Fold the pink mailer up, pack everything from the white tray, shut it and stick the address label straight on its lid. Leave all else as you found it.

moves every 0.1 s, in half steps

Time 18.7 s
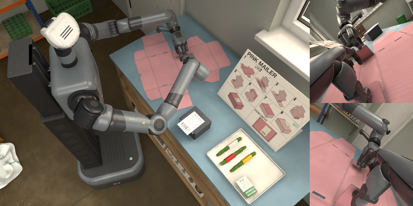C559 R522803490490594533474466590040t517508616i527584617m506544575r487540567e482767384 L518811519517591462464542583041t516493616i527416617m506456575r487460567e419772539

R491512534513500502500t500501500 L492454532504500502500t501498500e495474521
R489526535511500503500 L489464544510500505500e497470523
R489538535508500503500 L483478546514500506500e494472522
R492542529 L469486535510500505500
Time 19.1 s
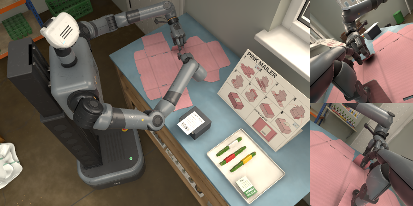C559 R520809499488591541475458587039t517509616i527584617m506544575r487540567e479769390 L514802528514594469463534586039t517492616i527416617m506456575r487460567e417766543

R494540520 L458488520
R497526508 L452490513t500500499
R499510501 L450490511
R502490496 L452494510
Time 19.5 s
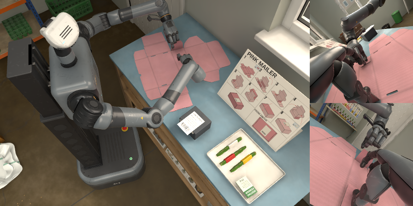C559 R519813500488591541475458587038t517509616i527584617m506544575r487540567e478770394 L504800531514594470462533586039t517491615i527416617m506456575r487460567e407765547

R503472489 L452496510
R506458478499500499500 L452498510501502501500
R509454466496500498500t501499500 L450498509
R511464456489500497500 L450500503503500503500
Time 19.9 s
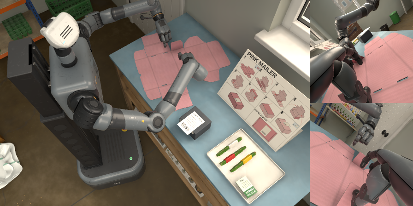C559 R521805496489591539475459588039t517509616i527584617m506544575r487540567e480769388 L494800533513595470463533587039t517491615i527416617m506456575r487460567e397765549

R508476451485500495500t500499500 L452504502503500503500
R482482443490500498500 L450506503504500502500
R452482438e488516415 L450506503504500502500
R434486436 L448506503503500503500
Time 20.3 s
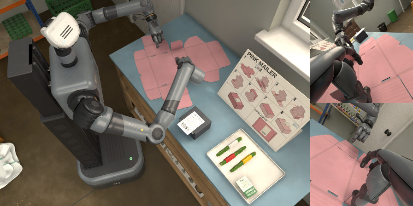C559 R515800482491594533474466591040t517508616i527584617m506544575r487540567e480769374 L482801534512596474462529588039t517491615i527416617m506456575r487460567e386763550

R430490437499500501500 L449506501504502504500e453482503
R428500441494500500500 L450508503506502503500
R427508446493498498500 L450510503506500503500
R424512448492498500500 L450508503
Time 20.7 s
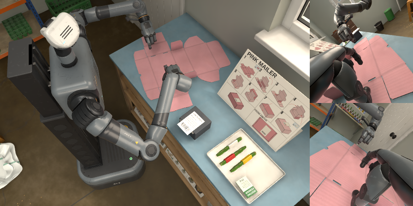C559 R499801469493595529474470592040t517508616i527584617m506544575r487540567e473773357 L471803535510597477461525589039t517491615i527416617m506456575r487460567e375760549

R422514450492500500500 L452508502504500502500
R424514451490500498500 L459518500504500502500
R426518451490498498500 L466528502503500503500
R439536459492498500500 L470532501503500503500
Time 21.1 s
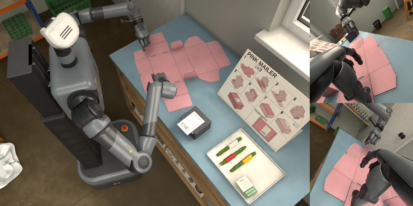C559 R483805458494597522473477594040t517508616i527584617m506544575r487540567e465774344 L462808535509598480461522589039t517491615i527416617m506456575r487460567e367759547

R456550470494500500500 L473530501
R476536484 L484520501
L496506501501500501500
hold
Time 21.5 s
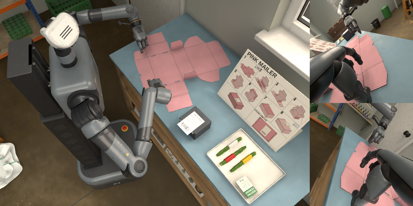C559 R478811455494598521474479594040t517508616i527584617m506544575r487540567e460775339 L459811535508598481461521590039t517491615i527416617m506456575r487460567e364759546

hold
R500520503500498500500 L499520499
R501538504 L496540498
R501538504500498500500 L497538500
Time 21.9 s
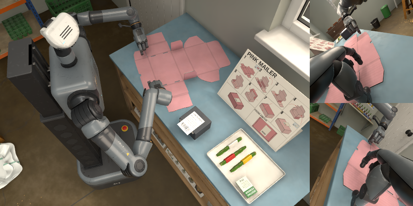C559 R478816455494598520472479594040t517508616i527584617m506544575r487540567e460776340 L458816535508598481461521590039t517491615i527416617m506456575r487460567e364761545

R500526503 L500524500
R497512508 L503512492e500498500
R495506515 L505506482
R495506521 L506506480t500501501
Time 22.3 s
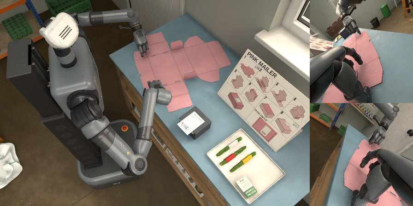C559 R478817457494598520472479594039t517508615i527584617m506544575r487540567e460777342 L459818533508598482461520590038t517491615i527416617m506456575r487460567e365761545

R495506521 L506506480
R495506515t500501500 L503506483
R495506513501500501500 Lt500498501
R495502510t500505499 L503504492
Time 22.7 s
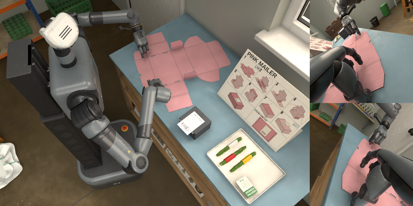C559 R478817459495598519472481594043t517505616i527584617m506544575r487540567e461778344 L460817532508598483461519590042t516495616i527416617m506456575r487460567e365761546

R497494508t499506499 L503496492t501496500
R497488508t499507499 L502492493t501494500
R496482507 L502486493t501493499
R494478508t499508498 L502480490t501492498
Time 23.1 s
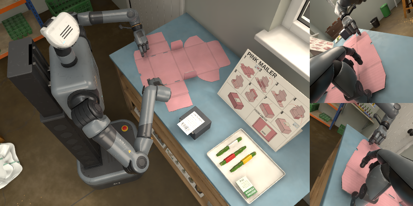C559 R477815459495598519472481594043t517505617i527584617m506544575r487540567e462777344 L460815532508598482461519590043t516496617i527416617m506456575r487460567e364760546

R494476511t500508498 L502478487t502491497
R493470515t500509497 L503474483t502490497
R492466521 L505470476t502490497
R489466529t500510497 L508468468t502489496
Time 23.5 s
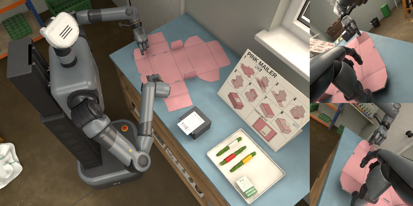C559 R477808461495598518473481594042t517506616i527584617m506544575r487540567e464776345 L460808530508598483461519590043t516495617i527416617m506456575r487460567e364759546

R488470536504498502500 L510472461t502489496
R486478543510498505500t500510497 L513480452489500497500t502489496
R485488548514498506500 L514490448482500495500t502490497
R485502548515500507500 L514504448479500495500
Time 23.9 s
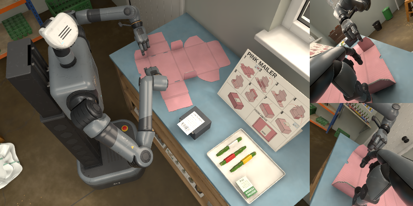C559 R474802469494597524472476593032t516515613i527584617m506544575r487540567e466777351 L463802521510597478462524589030t518482611i527416617m506456575r487460567e365758547

R488506542515500507500t502500501 L513510455480498494500t502500502e497524489
R494498525511500503500t501498502 L510510461482498492500t501506504
R497496508t501497502 L508512462482500492500t499510505
Rt501496502 L508518462482500492500t499513504
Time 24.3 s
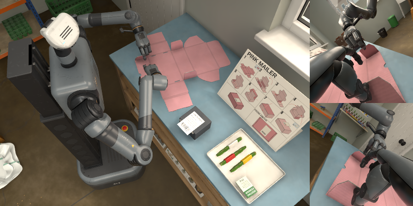C559 R473802474492595529473469591035t517513614i527584617m506544575r487540567e465780354 L465803512514593467463536585033t518486614i527416617m506456575r487460567e365763544

L509522463485500493500t499509502
Rt500497501 L509530466490500495500t499507501
R500500500t500497501 L508536471
R500500503501500501500 L505536479
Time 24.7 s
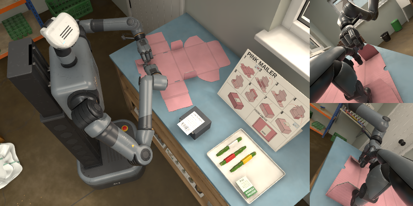C559 R473802474491595530473469591039t518509616i527584617m506544575r487540567e465780354 L467810505517591461464542583041t517494616i527416617m506456575r487460567e366769541

R498500504 L503532489
R498500504503500500500t499500500 L502522496
R498502504t499500500 Lt500499500
R497502508503500500500 L499492501t499500501
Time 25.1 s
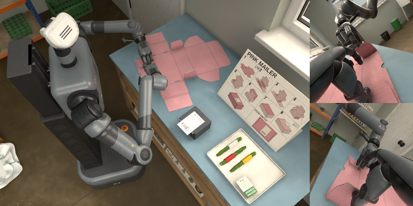C559 R472802475491595531473467591040t517508616i527584617m506544575r487540567e465781354 L468813504517591462464542583040t517493615i527416617m506456575r487460567e366770541

R497504514506500503500 L498474507
R495508524510500505500t500501500 L495460521500500500500t500499501
R489514532514500503500 L489456532503500500500e491472514
R488524536511500503500 L488466542510500505500
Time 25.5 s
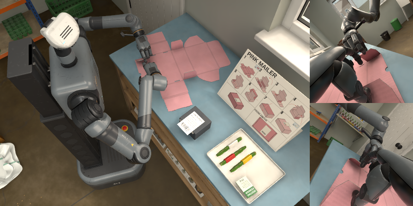C559 R471805481489592538474460588040t517508616i527584617m506544575r487540567e463783357 L466805510516592464463540584040t517493616i527416617m506456575r487460567e365767542

R489536535507500502500 L487478548515500507500
R492542527 L499484551511500506500t500499499
R495540518 L508486553
R497528508t500500499 L513486551
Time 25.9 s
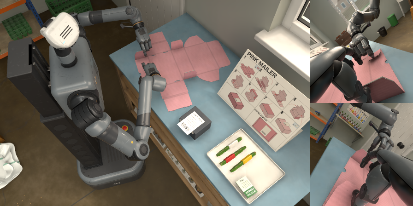C559 R469813487488591540474458587039t517509616i527584617m506544575r487540567e461786362 L466801521513594470462533586039t517492616i527416617m506456575r487460567e366762546

R499512501 L513490551
R502488496 L513492551
R505470490 L513494551503500500500
R508458479 L513496551504500502500
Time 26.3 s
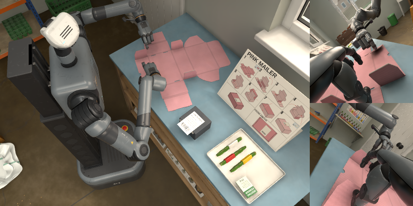C559 R470810486488591540474458587039t517509615i527584617m506544575r487540567e461786361 L468799531513594470462533587039t517491615i527416617m506456575r487460567e371761547

R508456468497500500500 L513498551504500502500
R512466458489500497500t500500501 L510500551506500503500e524486513
R518476450483500494500 L510504551508500503500
R543476440489500497500 L510504551508500503500
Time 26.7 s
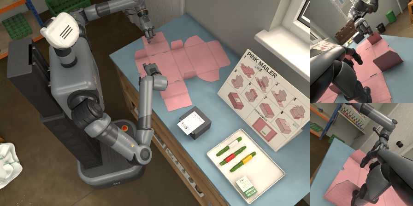C559 R473803476491594534474465590039t517509616i527584617m506544575r487540567e464781355 L471799543512596474462529588039t517491615i527416617m506456575r487460567e376759550

R566476432 L510504551508500503500
R577484427497498500500 L513506551508500503500
R577492424493498498500 L511508550508500503500
R577500424489500497500 L510510551508500503500
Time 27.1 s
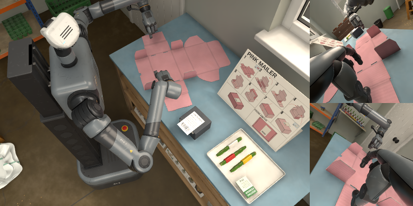C559 R490799459492595529473470591039t517509616i527584617m506544575r487540567e467773344 L473801556509598480461522589039t517491615i527416617m506456575r487460567e382758552

R574506424486500497500 L510510551508500503500
R574512424483500497500 L510522540507500504500
R571520427483500497500 L509536530506500503500
R561546442486500497500 L509544527504500502500
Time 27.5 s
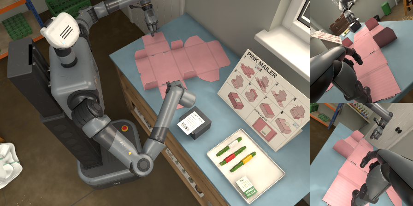C559 R506803442494598518472481594039t517509616i527584617m506544575r487540567e468766339 L475807564507598484461517590039t517491615i527416617m506456575r487460567e389758552

R546566459492500497500 L509540524504500502500
R526550478494500497500 L507524516
L501508504
hold
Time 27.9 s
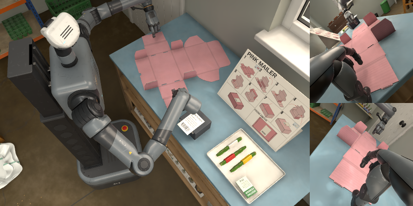C559 R511811438495599515472484595039t517509616i527584617m506544575r487540567e468767340 L476812567506599485461516591039t517491615i527416617m506456575r487460567e393760552

hold
R498520504500502500500 L501520504501498499500
R498540507 L503540509
R498538504 L503538506
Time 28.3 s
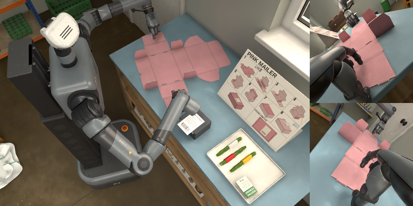C559 R510817439496599515472484595039t517509616i527584617m506544575r487540567e467769341 L476817568506599486460516590039t517491615i527416617m506456575r487460567e394761551

R498524504 L501524501
R497512508 L502510493
R495508515 L503510483
R494508520 L508510479e493500501
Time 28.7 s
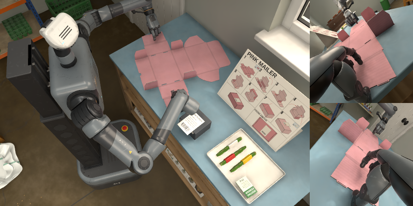C559 R510818441496599515472485595039t517508615i527584617m506544575r487540567e468770342 L477818567507599487460515590039t517491615i527416617m506456575r487460567e395762550

R494506520 L506508480t500501501
R494506517 L503508486t500500501
L503510489
R495502510t500504499 L503504492
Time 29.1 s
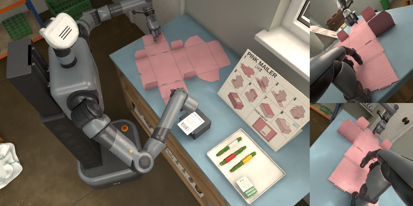C559 R509818442497599514473486595043t517505616i527584617m506544575r487540567e468770343 L478817565506599488460514591042t516495616i527416617m506456575r487460567e394762551

R495494510t500505499 L503498492494500500500t502496500
R497488508t501506499 L502492493
R497482508506500503500t500507498 L502486493494500497500t502494499
R495476510t500508498 L502478490494500497500t502493498
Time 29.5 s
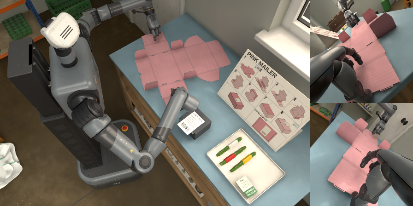C559 R510815443495599515473484595043t517505617i527584617m506544575r487540567e468770343 L478815565507599486460516590043t517496617i527416617m506456575r487460567e393761551

R494472511507498502500t500508498 L503474489t501492498
R493466515507498502500t500509497 L505470485493500498500t501491497
R491462522507500502500t500509497 L505466479492500497500t501490497
R489460532508500503500t500510497 L509462469492502497500
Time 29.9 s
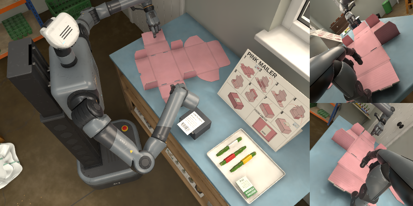C559 R509808444496598518473482595042t517506616i527584617m506544575r487540567e469769342 L478808563508598484460518590043t516495617i527416617m506456575r487460567e392760552

R486460541510498505500 L512462458490502498500t502489496
R482468553510498505500t500511497 L517470445489500497500
R478480564510498505500 L520484434489500497500t502489496
R478498570 L522502430t502491498
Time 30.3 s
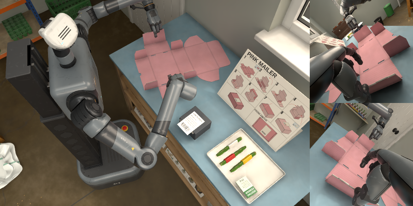C559 R506799455494597522473478594033t516515613i527584617m506544575r487540567e472768347 L481798552510598481461521590031t517484611i527416617m506456575r487460567e390758552

R481512570 L522516433492500500500t502497500
R483508566t501500501 L519522438t500503503
R483510560t500498501 L516524441t499508504e499514493
R484522553t500498502 L513530447t498511505
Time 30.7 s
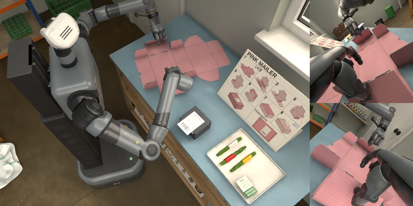C559 R502802468493597523473476593035t517513614i527584617m506544575r487540567e475771356 L485802539509597479461523589032t519485613i527416617m506456575r487460567e389761551

R486532546t500498502 L513536455t498509503
R489536535t500498502 L508538465t498507502
R492534524t500499501 L506534475t498505501
R495524513t500499500 L502522487t499504501
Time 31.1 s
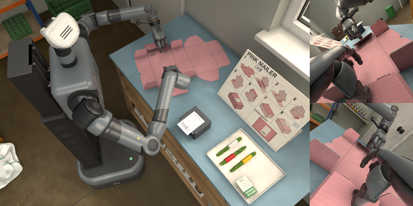C559 R500810475493597523473476593038t517509616i527584617m506544575r487540567e475774362 L487810532510597478461524589040t517493616i527416617m506456575r487460567e390765549

R498508504 L500508497
R503484489 L497484511t500501500
R506462475 L494462525
R511456462 L489456538
